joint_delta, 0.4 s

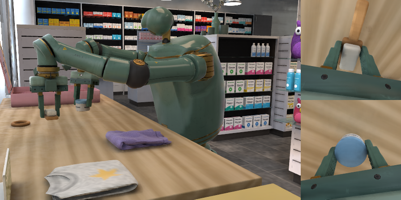R joints 121 2 -93 80 126 -99 74, 560 72 77, 13 9 -99, 56 -83 0, 55. L joints 103 20 -60 53 120 -137 -6, 698 221 74, 1 0 -100, -100 -8 -1, 37. Torso joints 145. Base. Camera 796 1230 267, -41 -90 -15, -91 41 1

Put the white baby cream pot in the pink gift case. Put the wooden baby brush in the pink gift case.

R513581517526529469446485 L547532422594618492770483 B500500500
